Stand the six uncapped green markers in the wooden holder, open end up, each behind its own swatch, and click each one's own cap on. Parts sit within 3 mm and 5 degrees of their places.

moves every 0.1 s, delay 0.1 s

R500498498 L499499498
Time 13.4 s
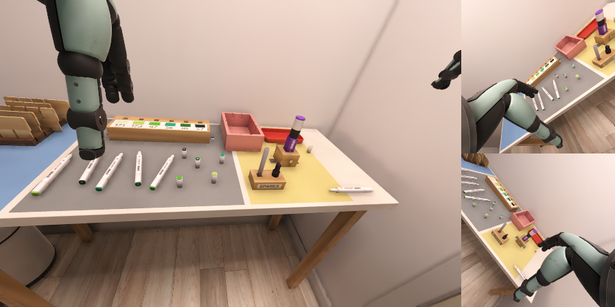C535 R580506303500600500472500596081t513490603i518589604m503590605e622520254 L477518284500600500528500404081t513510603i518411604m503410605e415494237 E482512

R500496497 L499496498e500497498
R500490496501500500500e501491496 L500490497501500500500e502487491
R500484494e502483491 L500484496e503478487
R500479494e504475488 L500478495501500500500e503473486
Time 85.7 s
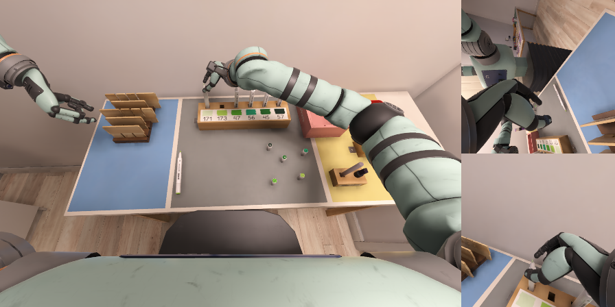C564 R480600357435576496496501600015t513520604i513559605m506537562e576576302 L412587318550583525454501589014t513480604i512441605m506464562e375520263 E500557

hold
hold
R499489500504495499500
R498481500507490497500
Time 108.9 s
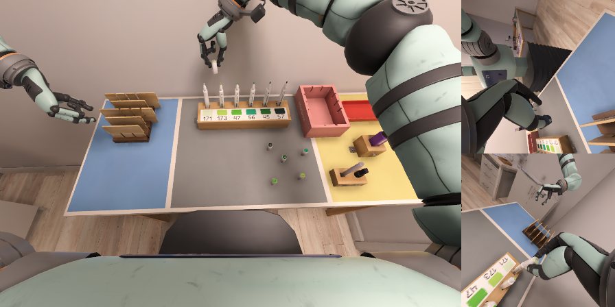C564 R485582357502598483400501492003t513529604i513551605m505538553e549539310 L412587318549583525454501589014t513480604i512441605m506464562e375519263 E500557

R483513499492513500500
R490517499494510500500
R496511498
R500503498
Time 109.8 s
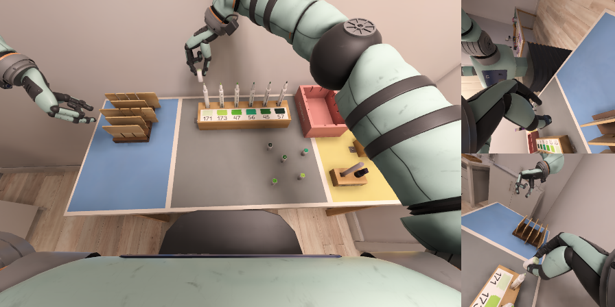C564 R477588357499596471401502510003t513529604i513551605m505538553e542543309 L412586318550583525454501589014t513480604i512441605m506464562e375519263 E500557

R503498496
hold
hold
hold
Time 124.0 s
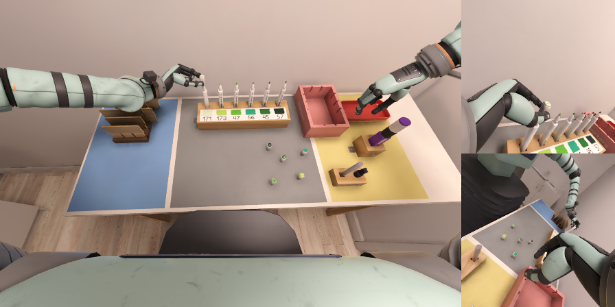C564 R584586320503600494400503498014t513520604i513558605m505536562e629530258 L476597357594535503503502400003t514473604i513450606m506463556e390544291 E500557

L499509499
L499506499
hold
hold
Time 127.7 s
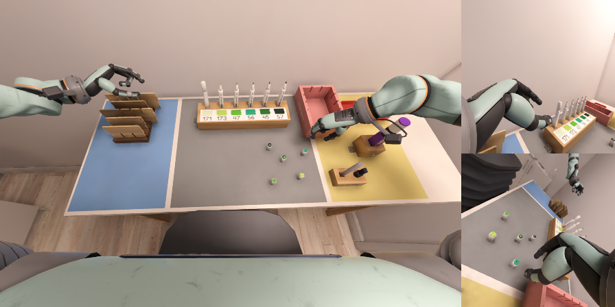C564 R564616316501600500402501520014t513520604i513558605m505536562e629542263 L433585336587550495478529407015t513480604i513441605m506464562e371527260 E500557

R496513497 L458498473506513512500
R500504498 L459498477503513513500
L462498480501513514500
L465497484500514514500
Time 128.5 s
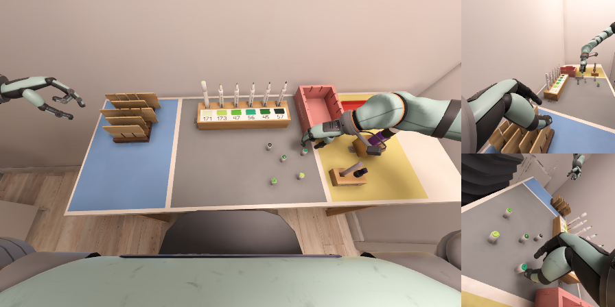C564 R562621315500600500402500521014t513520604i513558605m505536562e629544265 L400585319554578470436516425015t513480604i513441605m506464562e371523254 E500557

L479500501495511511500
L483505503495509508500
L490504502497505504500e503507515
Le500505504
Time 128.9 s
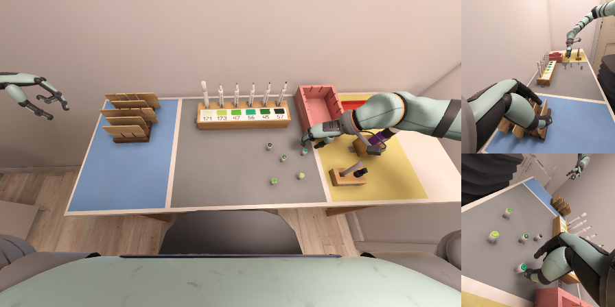C564 R562621315500600500402500521014t513520604i513558605m505536562e629544264 L390586320538582457424501435015t513480604i513441605m506464562e373524261 E500557

hold
hold
hold
hold
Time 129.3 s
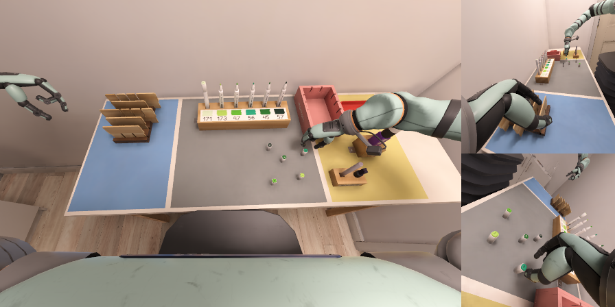C564 R562621315500600500402500521014t513520604i513558605m505536562e629544265 L390587320537582457424500435015t513480604i513441605m506464562e373524261 E500557

R501499500 L501499500
R502500500 L501499500
hold
hold
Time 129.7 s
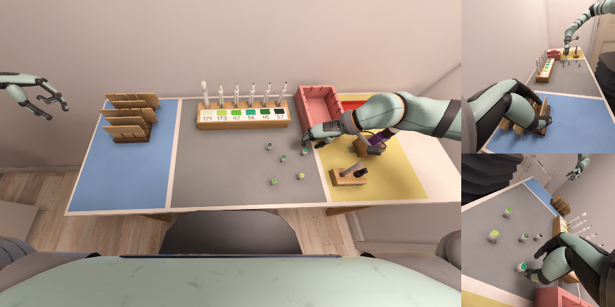C564 R563621315500600500402500521014t513520604i513558605m505536562e629544264 L390587320537582457424500435015t513480604i513441605m506464562e373525261 E500557

hold
R498508499500498500500
R497517499500496500500
R498519499500496501500
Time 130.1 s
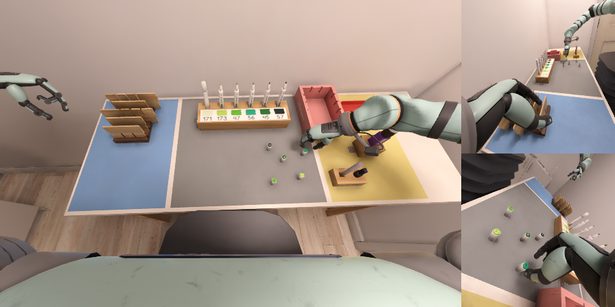C564 R562625315500600500402500518014t513520604i513558605m505536562e628547266 L390587320537582457424500435015t513480604i513441605m506464562e373525261 E500557

R499517499500497501500t500502500i500498500
R500511499500498500500t500504500i500496500
R500506498t500504500
Rt500504500i500496500
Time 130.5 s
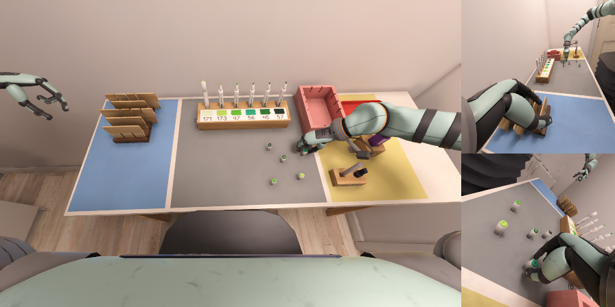C564 R562631315500600499401500515010t513523604i513555605m505536562e627551268 L390587320537582457424500435015t513480604i513441605m506464562e373525261 E500557

Rt500503500i500496500
Rt500503500i500496500
Rt500503500i500495500
Rt499504500i500495500
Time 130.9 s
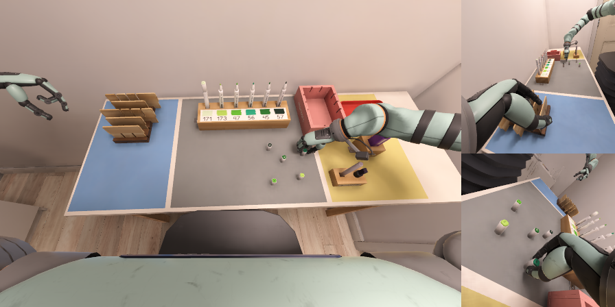C564 R562631315500600500401500515005t513526604i513551606m505536562e627551268 L390587320537582457424500435015t513480604i513441605m506464562e373525261 E500557

Rt500501499i500498499
Rt500505498i501495498m500500499
R500493499t501509497i501491497m500500497
R500486499t501510497i501491497
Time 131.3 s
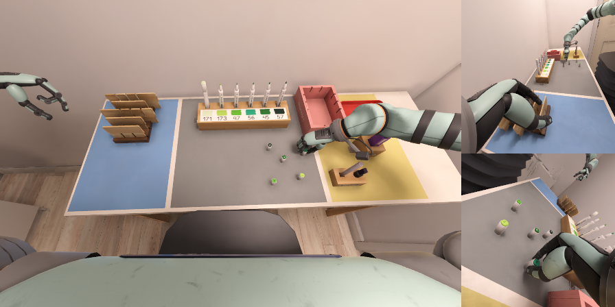C564 R562630315500600500401500515004t513527604i513550605m505536561e627550267 L390587320537582457424500435015t513480604i513441605m506464562e373525261 E500557

R501477499t501510497i502491497m500500497
R499470499500499500500i502491497m500500497
R492467503t501510497
R483467508499498500500m500500497
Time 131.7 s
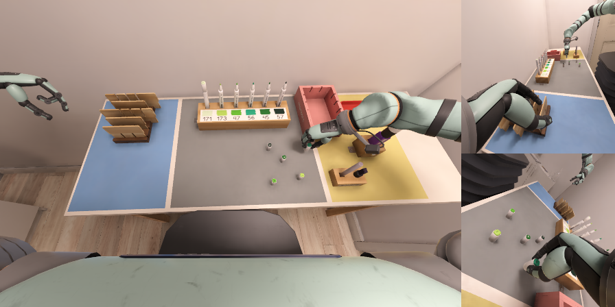C564 R560619316500600500401500514003t513527604i514549605m505536558e628544266 L390587320537582457424500435015t513480604i513441605m506464562e373525261 E500557

R474466515498493500500
R468464521497488501500
R466465525497487501500m500500498
R466467527498488501500
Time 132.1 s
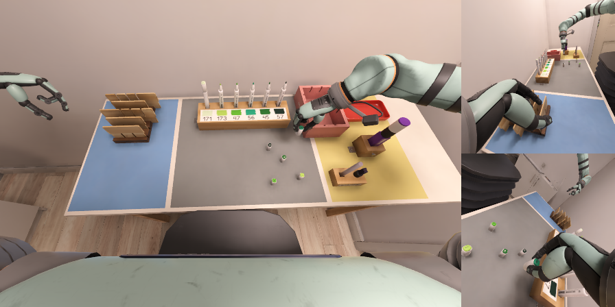C564 R547604324500600496400500499003t513527604i514549605m506536555e621543279 L390587320537582457424500435015t513480604i513441605m506464562e373525261 E500557

R466469529499491500500
R467471531500494500500m500501498
R468474533
R468476535502500501500
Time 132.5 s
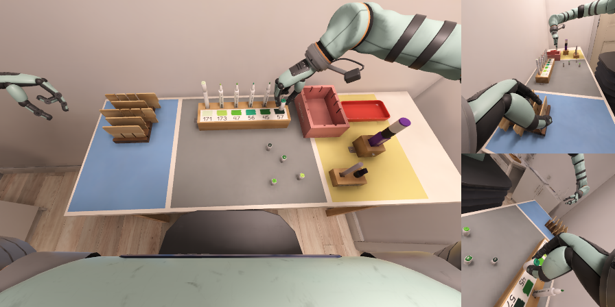C564 R532592338500600494401500489004t513527604i514549605m506537553e606542295 L390587320537582457424500435015t513480604i513441605m506464562e373524261 E500557

R469480538504504501500
R471485539505507500500
R478495534504506500500
R485504526503504500500
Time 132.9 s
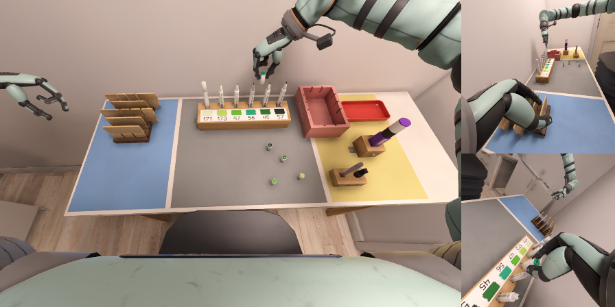C564 R520586355500600498400500495004t513527604i514549605m506538553e590540304 L390587320537582457424500435015t513480604i513441605m506464562e373524260 E500557

R493505514
hold
Rt502510498
R502499498501501501500
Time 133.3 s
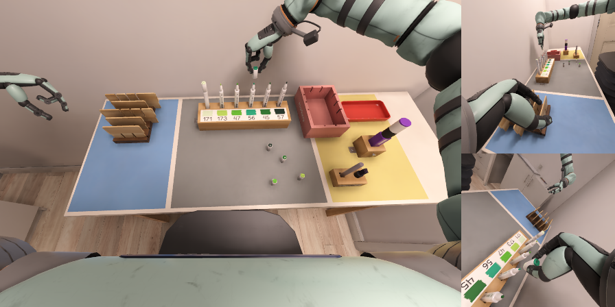C564 R517588359500600500400500497004t513527604i514549605m506538553e587541306 L390587320537582457424500435015t513480604i513441605m506464562e373524260 E500557

hold
R501499499 L501499499500500501500
hold
L501498499
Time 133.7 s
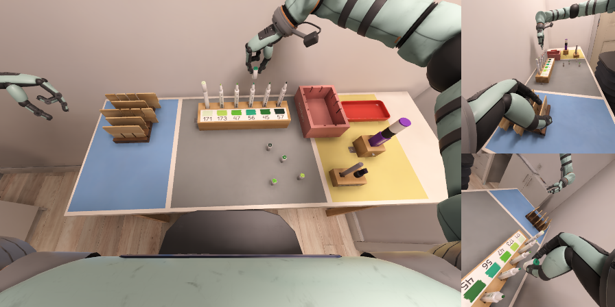C564 R517588359499600500400499498004t514528604i514550605m506538553e587541305 L390587320536582456424500435015t513480604i513441605m506464562e373524260 E500557

hold
hold
R502498498
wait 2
R501498498
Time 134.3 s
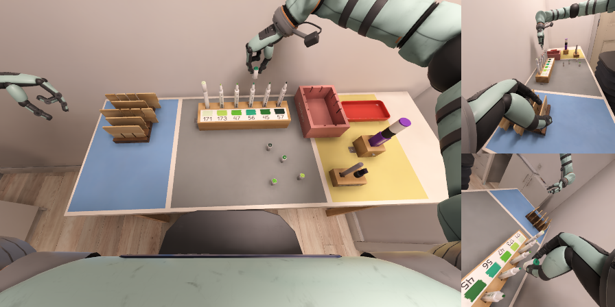C564 R518587358499600500400499498004t514528604i514550605m506538553e587541305 L390587320536582456424500435015t513480604i513441605m506464562e373524260 E500557

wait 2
R501501498501500499500
R501503498
R501505498501500499500
R501507498
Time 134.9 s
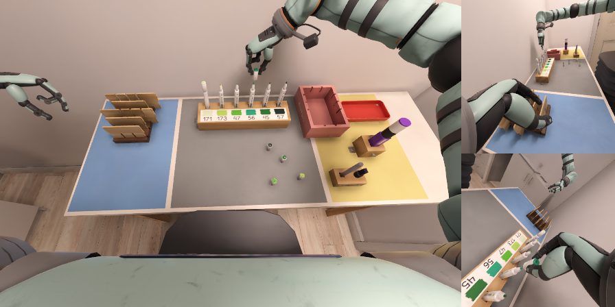C564 R518589358501600501400501497004t514528604i514550605m506538553e588542305 L390587320536582457424500435015t513480604i513441605m506464562e373524260 E500557

R501510499
R501513499
R501514499
R501513499
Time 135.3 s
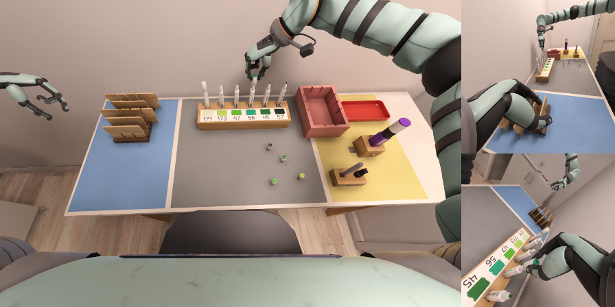C564 R517595358501600502400501497004t514528604i514550605m506538553e587545305 L390587320536582457424500435015t513480604i513441605m506464562e373524260 E500557

R501509498
R501506498
hold
hold
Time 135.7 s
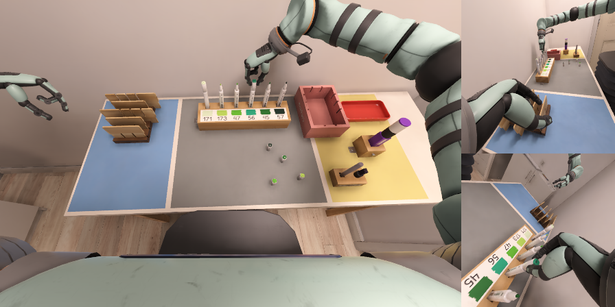C564 R518599358501600502400501497004t514528604i514550605m506538553e587547305 L390587320536582457424500435015t513480604i513441605m506464562e373524260 E500557

hold
R501499499t501505498i500495498
Rt500501500i500499500
R501500499t500499500i500501500
Rt500498500i500502500
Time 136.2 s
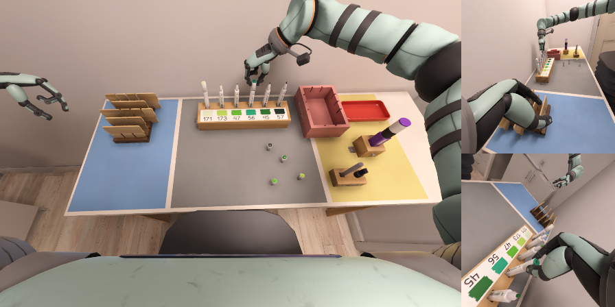C564 R518599358501600502400501497005t514527605i514551606m506538553e587547305 L390587320536582457424500435015t513480604i513441605m506464562e373524260 E500557

Rt500498500i500502500
R501497498t500497500i500503500
R501492498t500495500i500506500m500499504
R501486499i499506500m500499506
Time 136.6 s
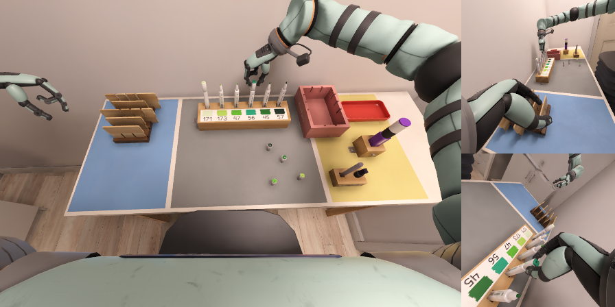C564 R518598358501600502400501497009t513524605i514553605m506537553e588546305 L390587320536582456424500435015t513480604i513441605m506464562e373524260 E500557

R501479499t499497500i499504500m500499507
R501477498m500500505
R501484498m500500504
hold
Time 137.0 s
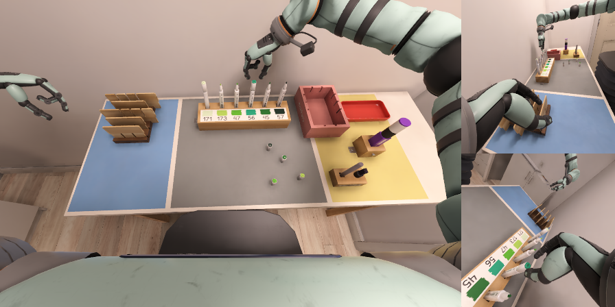C564 R518590358501600502400501497014t513521605i513558605m506536560e588542305 L390587320536582457424500435015t513480604i513441605m506464562e373524260 E500557

hold
hold
hold
R506496489505496503500
R510494478509493506500
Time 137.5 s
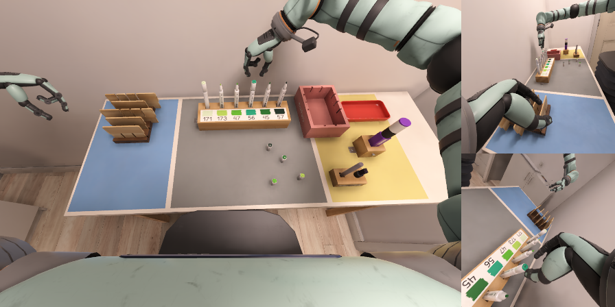C564 R518590358500600503400500497015t513520605i513558605m506536562e591542304 L390587320536582456424500435015t513480604i513441605m506464562e373524260 E500557

R515503468508494506500
R518515461505496504500e535507478
R517523460
R516528462499501500500
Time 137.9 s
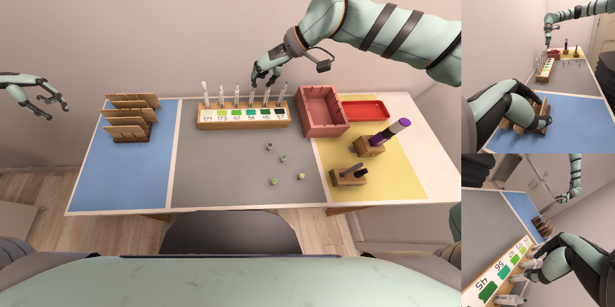C564 R524594344493599513401494489015t513520605i513558605m506536562e606545295 L390587320536582457424500435015t513480604i513441605m506464562e373524260 E500557

R514531465497503499500
R513532466495503498500
R513533468494505498500
R512534470494506497500
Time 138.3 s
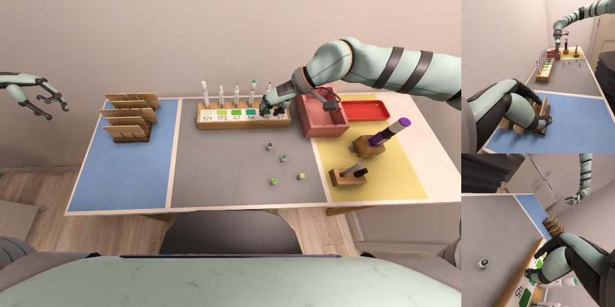C564 R530608329495599509400496493015t513520605i513558605m506536562e614549287 L390587320536582456424500435015t513480604i513441605m506464562e373524261 E500557

R509531477494506496500
R506526486495505497500
R502515493497502498500
R501504497
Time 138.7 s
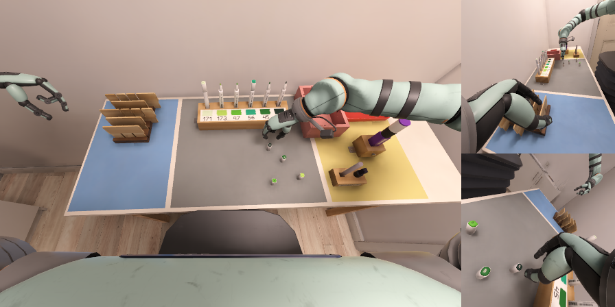C564 R533621320500600501400500502015t513520605i513558605m506536562e615553286 L390587320536582457424500435015t513480604i513441605m506464562e373524261 E500557

hold
hold
R500508499500502501500
R499517499499504501500
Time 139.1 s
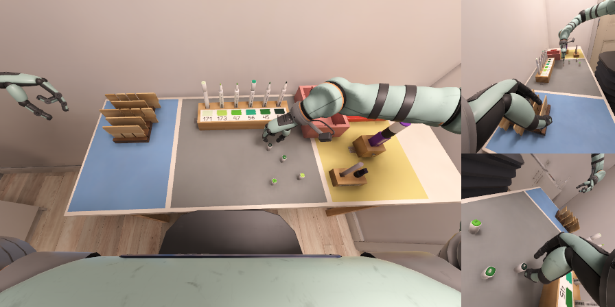C564 R533622320500600501400500502015t513520605i513558605m506536562e615554286 L390587320536582457424500435015t513480604i513441605m506464562e373524261 E500557

R499519499500504500500
R500516499500503500500t500504500i500497500
R500511499500502500500t500506500i500494500
R500506499500502500500
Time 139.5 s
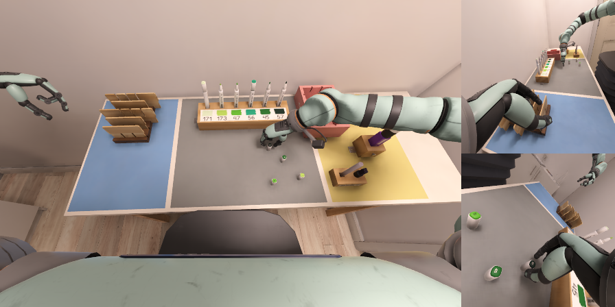C564 R532630320500600500400500507012t513522605i513557606m506536562e613558286 L390587320536582456424499435015t513480604i513441605m506464562e373524261 E500557

R501502499t500505500i500494500
Rt500505500i500494500
Rt500505500i501494500
Rt500502499i500497499
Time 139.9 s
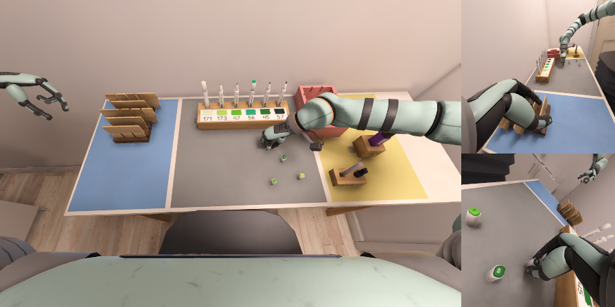C564 R532631320500600500400500508004t513527605i513551606m506536562e613559286 L390587320536582457424500435015t513480604i513441605m506464562e373524261 E500557

Rt500506497i501493497m500500499
Rt501510496i502490496m500500497
Rt501512496i502489496
Rt501511497m500500497
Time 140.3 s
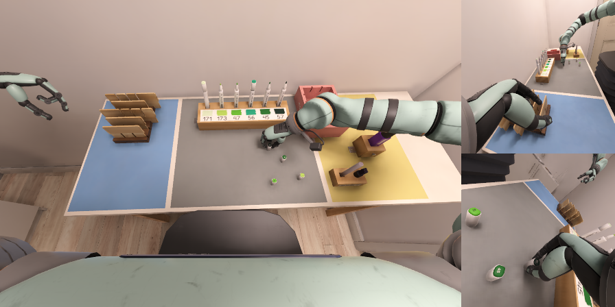C564 R532631320500600500400500508003t513528604i513550605m506536560e613559286 L390587320536582456424500435015t513480604i513441605m506464562e373524261 E500557

R500499499m500500497
hold
Rm500500497
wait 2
R500493499m500500498
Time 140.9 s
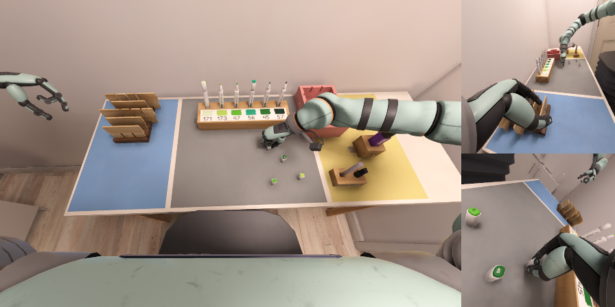C564 R532632320500600500400500508003t513528604i513550605m506537556e613559286 L390587320536582457424500435015t513480604i513441605m506464562e373524261 E500557

R500485499
R500477499
R500470500m500501498
R502468506
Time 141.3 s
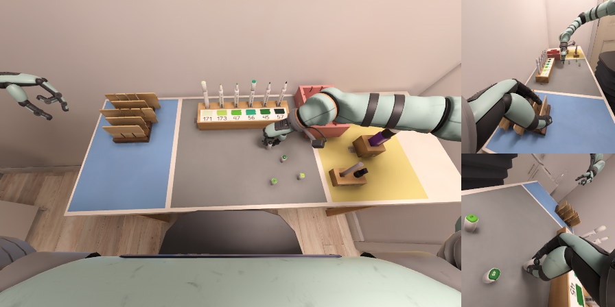C564 R532624320500600500400500508003t513528604i513550605m506537554e615554286 L390587320536582456424500435015t513480604i513441605m506464562e373524261 E500557

R504467513
R506463521499498500500
R507460527499495500500
R508460530498494500500
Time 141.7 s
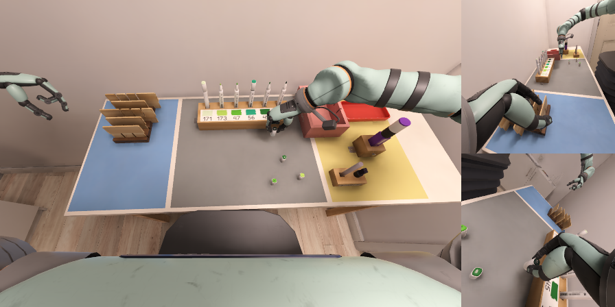C564 R534609328500600499400500506003t513528604i513550605m506538553e614547287 L390587320536582457424500435015t513480604i513441605m506464562e373524261 E500557

R509461532498494500500
R510462534499495500500
R510465536500496500500
R512470538502498500500
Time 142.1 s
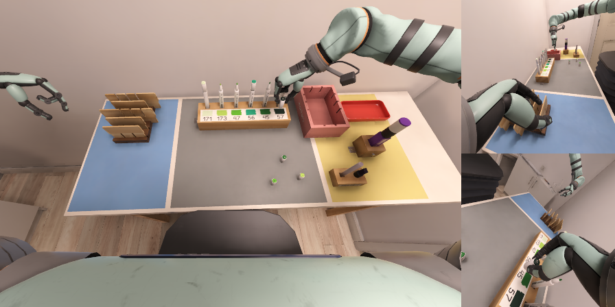C564 R538593342500600496400500498003t513528604i513550605m506538553e607541293 L390587320536582456424500435015t513480604i513441605m506464562e373524260 E500557

R513477539503501499500
R511492532503502499500
R509506523
R506508512
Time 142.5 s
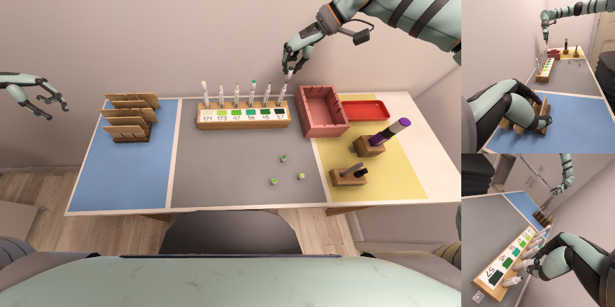C564 R542586358500600499400500498003t513528604i513550605m506538553e600540299 L390587320536582457424500435015t513480604i513441605m506464562e373524260 E500557

hold
Rt502511497
hold
R501499498501501500500
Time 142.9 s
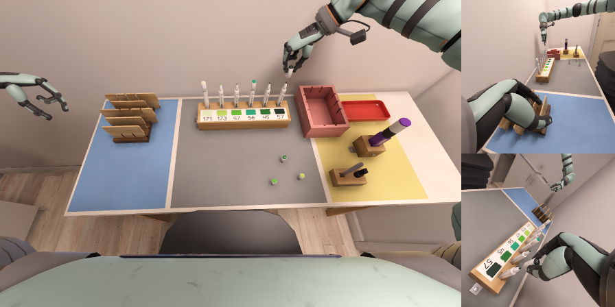C564 R543588360501600500400501498003t513528604i513550605m506538553e600540299 L390587320536582457424500435015t513480604i513441605m506464562e373524260 E500557

R501501498
R501503497501500501500
R501505497501500501500
R501507497
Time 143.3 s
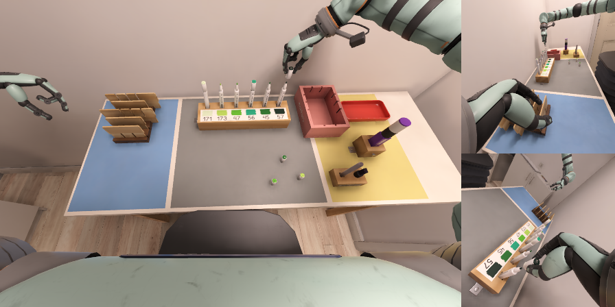C564 R543589360500600501400500499003t513528604i513550605m506538553e601541298 L390587320536582456424500435015t513480604i513441605m506464562e373524260 E500557

R501510498501500500500
R501513498
R501513498
R501513499
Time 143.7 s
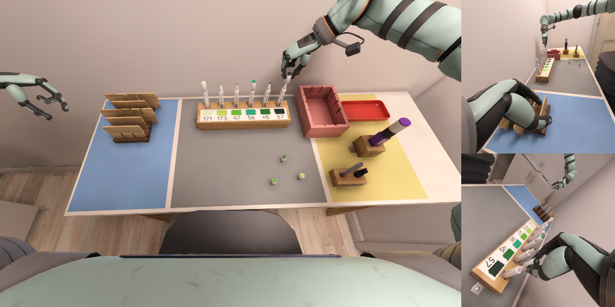C564 R543595359500600502400500499003t513528604i513550605m506538553e601544298 L390587320536582457424500435015t513480604i513441605m506464562e373524260 E500557

R501510499
R501506499
hold
hold
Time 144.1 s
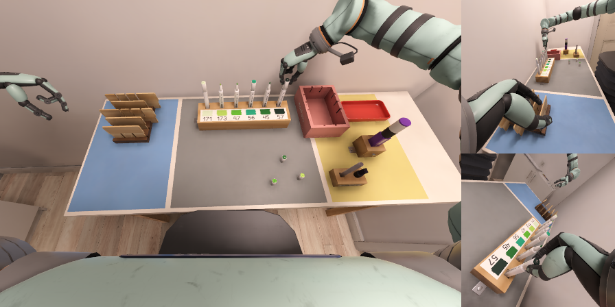C564 R543599359500600502400500499003t513528604i513550605m506538553e601546298 L390587320536582456424500435015t513480604i513441605m506464562e373524260 E500557

hold
R501499499t501505498i501495498
R501500499t499500500i500499500
Rt500499500i500501500
Rt500499500i500502500
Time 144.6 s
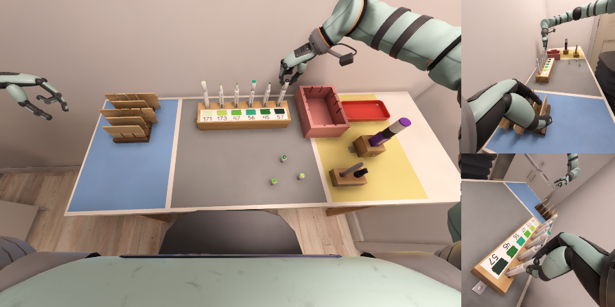C564 R543599359500600502400500499005t513527605i513551606m506538553e601546298 L390587320536582457424500435015t513480604i513441605m506464562e373524260 E500557

Rt501498500i500502500
R500497498t500497500i499503500
R500492498t500494500i500506500m500499504
R501487499m500500505
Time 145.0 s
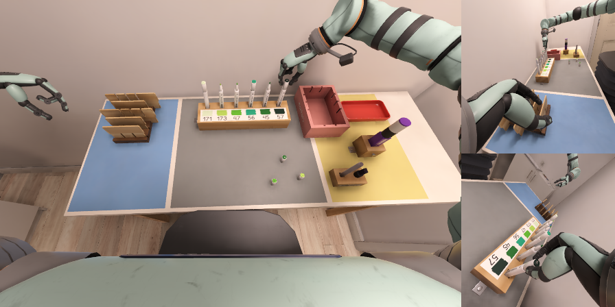C564 R543598359500600502400500499010t513523605i513555606m506537553e601546298 L390587320536582456424500435015t513480604i513441605m506464562e373524260 E500557

R501480499i500504500m500499507
R501477498
R501484498m499500504
Rm499500503
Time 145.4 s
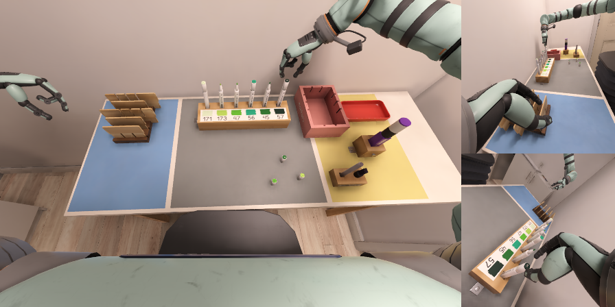C564 R543591359500600502400500499015t513520604i513558606m506536560e602542298 L390587320536582457424500435015t513480604i513441605m506464562e373524260 E500557

hold
hold
R503497487499499500500
R506497473499497500500
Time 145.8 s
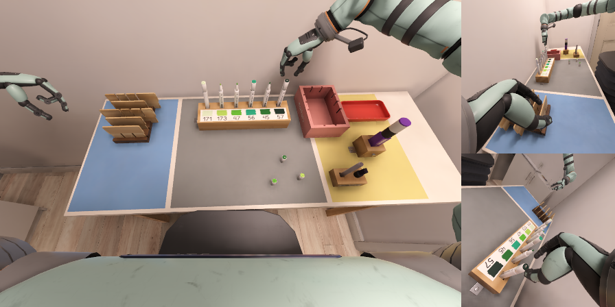C564 R544590357500600501400500498015t513520604i513559606m505536562e603542296 L390587320536582456424500435015t513480604i513441605m506464562e373524260 E500557

R508508462499494500500
R507522456498491499500
R505528455497490499500e516506485
R503530456498490500500
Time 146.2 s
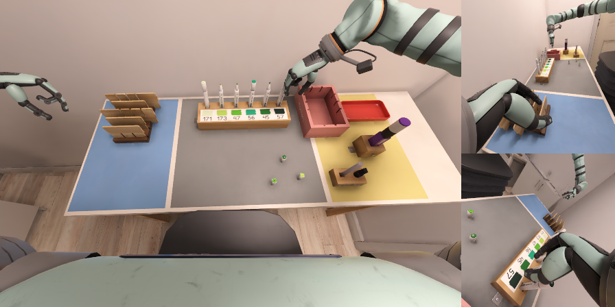C564 R546598340501600499401501487015t513520604i513559606m505536562e612543289 L390587320536582457424500435015t513480604i513441605m506464562e373524261 E500557

R501530455498490500500
R499530454498491500500
R497529454500491501500
R496527455501491501500
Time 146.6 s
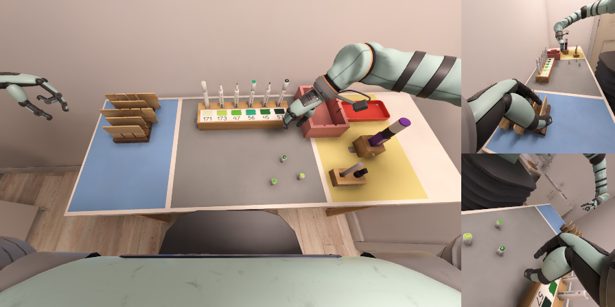C564 R546612320501600499404501473015t513520604i513559606m505536562e618547282 L390587320536582456424500435015t513480604i513441605m506464562e373524261 E500557

R496526464501492501500
R496523475501494501500
R497513487
R499504495
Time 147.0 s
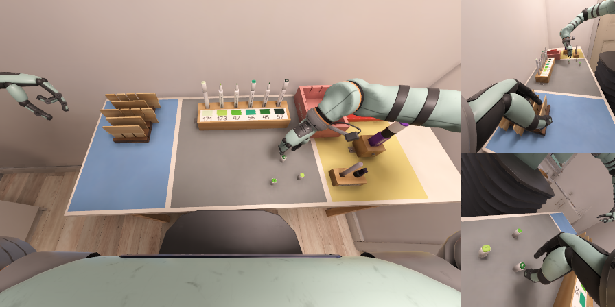C564 R544621309500600500406500465015t513520604i513559606m505536562e620551280 L390587320536582457424500435015t513480604i513441605m506464562e373524261 E500557

hold
hold
R500508499500505500500
R500517499500510500500
